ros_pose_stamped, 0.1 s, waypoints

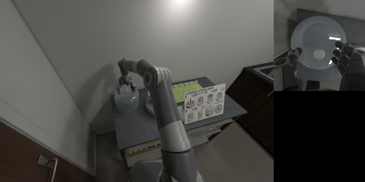R 749 238 201, 8 3 -100, 35 -94 0, 104, tips 0 -70 176, 30 59 178, 0 57 178, -30 57 178. Base. Camera 22 155 905, 71 -1 -70, -2 -100 0
pose: {position: {x: 0.7489, y: 0.2381, z: 0.2009}, orientation: {x: -0.983, y: -0.176, z: -0.042, w: 0.006}}
gripper: {position: 0.1042}
thumb: {thumb_x: 0.0000, thumb_y: -0.0701, thumb_z: 0.1765}
index: {index_x: 0.0303, index_y: 0.0592, index_z: 0.1783}
middle: {middle_x: 0.0000, middle_y: 0.0573, middle_z: 0.1780}
ring: {ring_x: -0.0303, ring_y: 0.0566, ring_z: 0.1781}
base: {forward: 0.0000, left: 0.0000, turn_left: 0.000}

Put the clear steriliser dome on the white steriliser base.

pose: {position: {x: 0.7486, y: 0.2384, z: 0.2020}, orientation: {x: -0.983, y: -0.176, z: -0.045, w: 0.009}}
gripper: {position: 0.0791}
thumb: {thumb_x: 0.0000, thumb_y: -0.0575, thumb_z: 0.1759}
index: {index_x: 0.0303, index_y: 0.0441, index_z: 0.1783}
middle: {middle_x: 0.0000, middle_y: 0.0420, middle_z: 0.1780}
ring: {ring_x: -0.0303, ring_y: 0.0411, ring_z: 0.1781}
base: {forward: 0.0003, left: 0.0000, turn_left: -0.001}
